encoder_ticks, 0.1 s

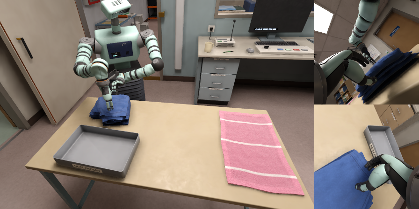R joints 88 27 -31 55 89 -124 77, 672 -133 113, -37 2 -93, 92 -7 -38, 52, tips 12 7 104, 18 71 105, 3 72 105. L joints 84 18 -98 107 9 -123 149, 495 -104 65, 85 -25 -47, -45 13 -88, 43, tips 13 -11 104, 18 -67 105, 3 -68 105. Torso joints 157. Base. Camera 1466 -75 653, -77 20 -60, 28 96 -5
3044,2360,1694,2674,3057,638,2929,52,12,7,104,18,71,105,3,72,105,3007,2252,930,3268,2150,644,3747,43,13,-11,104,18,-67,105,3,-68,105,157,0,0,2048

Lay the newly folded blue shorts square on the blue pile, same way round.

3044,2360,1694,2674,3057,638,2929,53,12,6,104,18,72,105,3,72,105,3019,2252,931,3248,2149,669,3746,44,13,-11,104,18,-67,105,3,-67,105,157,0,0,2048
